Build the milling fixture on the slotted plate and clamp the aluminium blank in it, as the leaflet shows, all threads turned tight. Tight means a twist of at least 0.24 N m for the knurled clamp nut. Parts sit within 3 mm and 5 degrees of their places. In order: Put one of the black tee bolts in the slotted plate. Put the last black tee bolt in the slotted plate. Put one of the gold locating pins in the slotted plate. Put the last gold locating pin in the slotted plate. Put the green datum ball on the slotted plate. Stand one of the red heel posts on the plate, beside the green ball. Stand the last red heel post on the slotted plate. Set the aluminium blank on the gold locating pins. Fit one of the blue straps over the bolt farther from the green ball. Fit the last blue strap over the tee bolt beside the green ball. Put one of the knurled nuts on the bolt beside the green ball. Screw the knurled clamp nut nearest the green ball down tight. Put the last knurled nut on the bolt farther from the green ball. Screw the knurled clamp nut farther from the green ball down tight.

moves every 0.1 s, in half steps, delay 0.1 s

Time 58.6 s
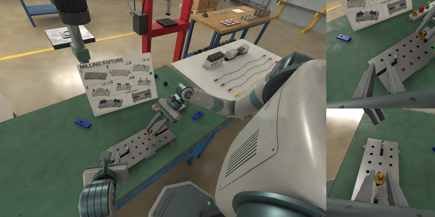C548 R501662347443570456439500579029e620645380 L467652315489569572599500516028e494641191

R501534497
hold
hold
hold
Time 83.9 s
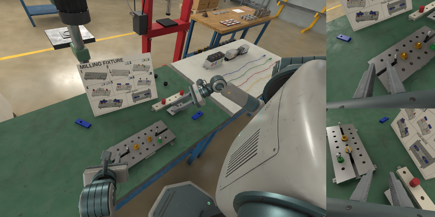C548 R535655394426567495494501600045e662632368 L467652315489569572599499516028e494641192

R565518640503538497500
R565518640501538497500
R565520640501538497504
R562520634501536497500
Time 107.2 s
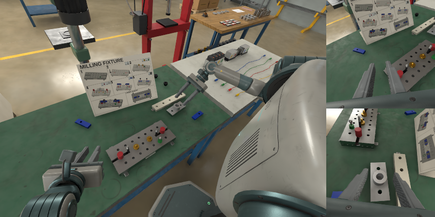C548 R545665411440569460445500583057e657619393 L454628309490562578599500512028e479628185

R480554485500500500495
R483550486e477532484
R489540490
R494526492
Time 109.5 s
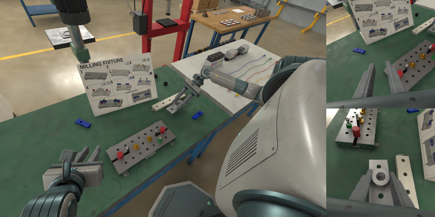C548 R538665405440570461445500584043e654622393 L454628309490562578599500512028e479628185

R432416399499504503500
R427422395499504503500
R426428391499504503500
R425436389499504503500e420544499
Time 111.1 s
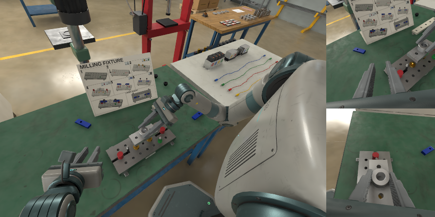C548 R493653341436569467454500589043e610649373 L453628309490562578599500512028e479628185

R504534498e516506482
R504518500e508502494
Re502500499
hold
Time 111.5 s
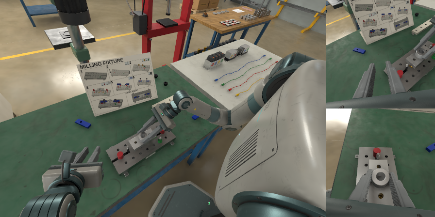C548 R493659341436569467453500589043e612650370 L453628309490562578599500512028e479629185

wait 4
R504496500
R505496502
hold
hold
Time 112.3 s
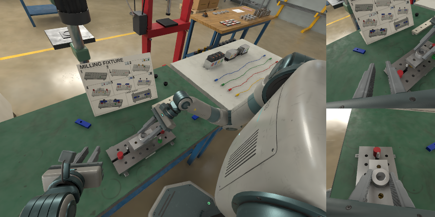C548 R493660341436569467453500588043e612650370 L453628309490562578599500512028e479628185

hold
R502496499
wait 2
R502500499500500500500
R503504501
R503508501
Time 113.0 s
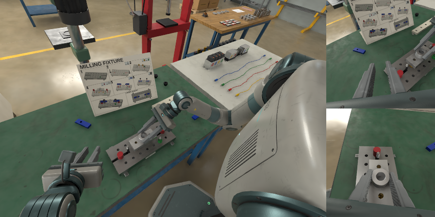C548 R493660341436569467453500588043e612650370 L453628309490562578599500512028e479628185

R503508501
R502508499
hold
R502502499
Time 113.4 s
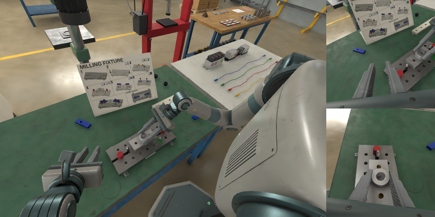C548 R493662341436570467453500588043e613650370 L453628309490562578599500512028e479628185

hold
hold
hold
R503506501
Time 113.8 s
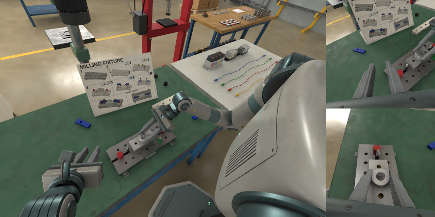C548 R493662341436570467453500588043e613650370 L453628309490562578599500512028e479628185

R503514501
R502514499
R502510499500500500513
hold
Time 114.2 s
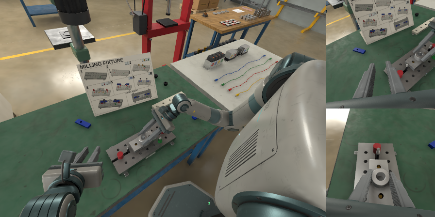C548 R493664341436569467453500588056e614650369 L453628309490562578599500512028e479628185

hold
hold
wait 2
R502480499 L518502511500504500500
R503458503 L536508525500508500503
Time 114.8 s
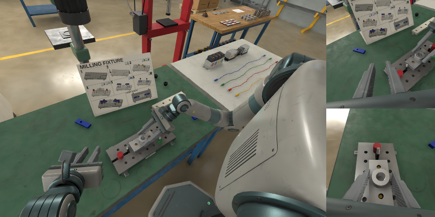C548 R493665341436570467453500588056e614650369 L453628309490562578599500512028e479629185

R503432516 L560516543502512499500
R505418540498504501500 L580524558502516499500
R505416573499506503500 L599528571501520502500
R508422602498508505500 L610532581501524502504
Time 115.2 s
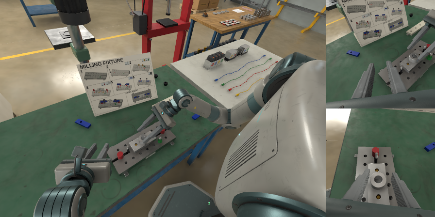C548 R493654345436569467454500589056e610648375 L463632316496561579600499505031e481634193

R509430624498508505500 L616532585500526500500
R510438632498510505500 L619534586502526499500
R508442637498510505500e521454570 L620534583502526499500
R508446637496510506500e524456562 L620536583502528499504
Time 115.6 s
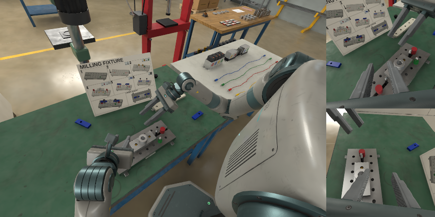C548 R494643364433567470459500591056e613641389 L481637330507561579600500491035e486642207

R509448639497510508500e522456558 L619534582500528500500
R509450639499510507500e522456556 L617536582500526500500
R507454635499512507500 L620534583500526500500
R507456629498512505500 L617534582502526499504
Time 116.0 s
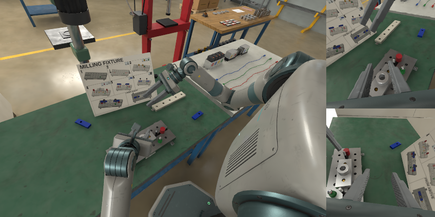C548 R495635387429564472464500593056e616634398 L500644344519561577597500476039e491647221

R505462612500510504500 L617534582502526499500
R506468594500508504500 L617534581502526499500
R506476574 L618534580502526499500
R504480556499504503500 L618534580502526499504
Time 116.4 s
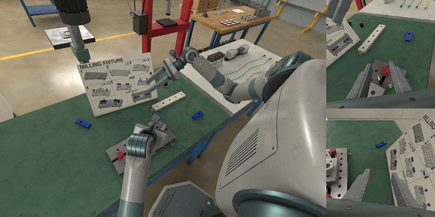C548 R496630406426562475469500595056e618628404 L519650358530560574593500462043e497650236

R503486534501504502500 L617534581502526499500
L616534579500526500500
L616534579502526499500
L616534579502526499504
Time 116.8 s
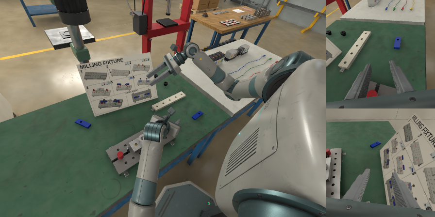C548 R496628412425562477470500596056e618627405 L539656372541560569586500449047e503651250

R501498497 L616534579502526499500
L613534578500526500500e544484596
L610532575500524500500e539480594
L603530569502524499500e512468593
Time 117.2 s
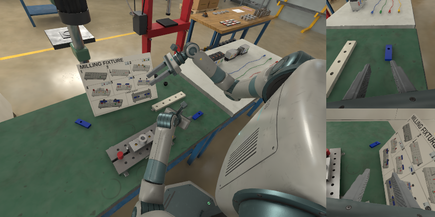C548 R496628412425562477471500596056e618627405 L557662386551559562577499437051e510648266

L589524560502520499500e481456588
L573520548502516499503e474454578
L557516538500512500500e476458566
L543512526500510500500e479464556
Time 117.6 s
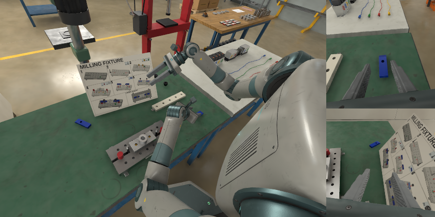C548 R496628412425562477471500596056e618627405 L572666396558559556570500428054e508642279

L527506516e484474538
hold
hold
hold
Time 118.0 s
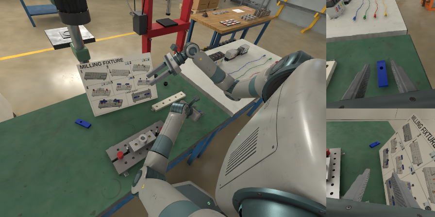C548 R496628412425562477471500596056e618627405 L576668399560559554567500426054e506639283

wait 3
R498498496
R497498495
hold
hold
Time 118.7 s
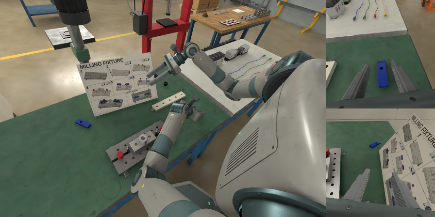C548 R496628412425562477471500596056e618627405 L576668399560559554567500426054e506639283

hold
hold
L505514502500500500495e492492510
L510526507e486484517
L510526507e475478522
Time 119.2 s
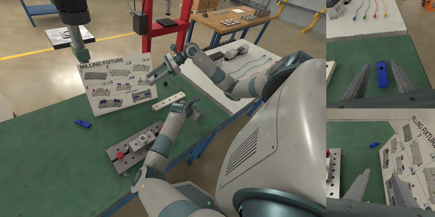C548 R496628412425562477471500596056e618627405 L577669399560559554567500426049e505638284

Le468472521
Le462470522
L502508499502500499493e472474520
L509528505e495486518
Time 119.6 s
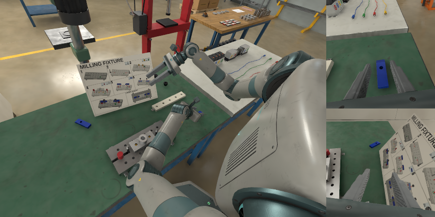C548 R496628412425562477471500596056e618627405 L578672400560559554567500426042e499634287

L513540509500500500494
L515544509
L510534507501500502500
L504522500
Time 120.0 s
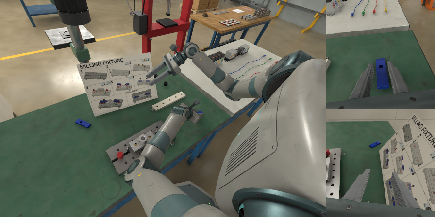C548 R496628412425562477471500596056e618627405 L579678402560559554567500426036e502633289

hold
hold
hold
L501498497500500500464
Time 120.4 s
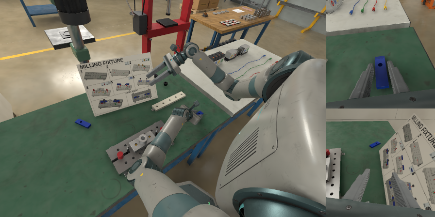C548 R496628412425562477471500596056e618627405 L580680402560559554567500426036e502634289

hold
hold
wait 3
L501480497
L497458495
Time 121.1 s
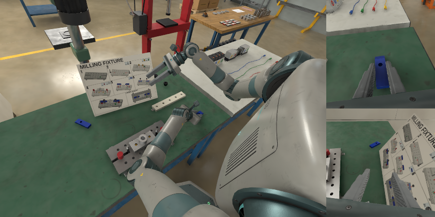C548 R496628412425562477471500596056e618627405 L580680402560559554567500426028e502634289

L482432484
L462418469
L435418451502502499500
L416422437
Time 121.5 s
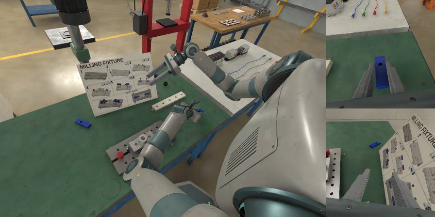C548 R496628412425561477471500596056e618627405 L576670400559559554567500426028e495632286

L402432426
L395440421499504498500
L392448420
L389456417500504500500
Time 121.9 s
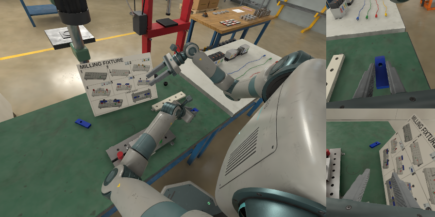C548 R496628412425562477471500596056e618627405 L560660388560559554567500425028e478629275

L389460417
L386466416500504500500
L386470416
L384472415502504499500
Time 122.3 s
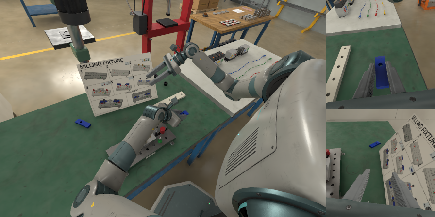C548 R496628412425562477471500596056e618627405 L542654375561559553565500424028e464624261

L385476414502504499500
L384476415
L385480414500504500500
L384484415
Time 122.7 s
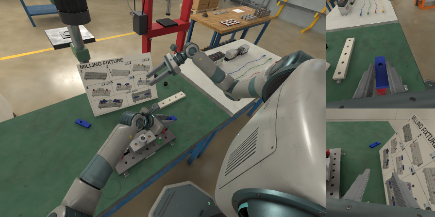C548 R496628412425562477471500596056e618627405 L523650362562559552564500423028e454617244

L385488414
L384490415500502500500
L385494414
L385496414500504500500
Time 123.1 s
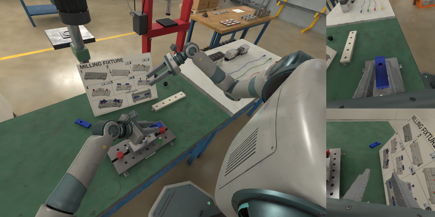C548 R496628412425562477471500596056e618627405 L504649348563559551563500422028e449611227

L390502419
L399508423
L413516435500502500500
L428524445
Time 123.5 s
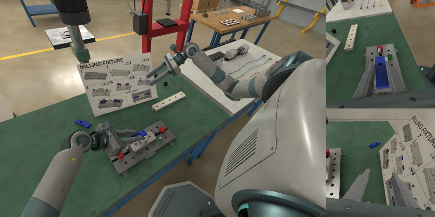C548 R496628412425562477471500596056e618627405 L486649335564559550562500421028e447607215

L451530461
L471534476
L488526488
hold
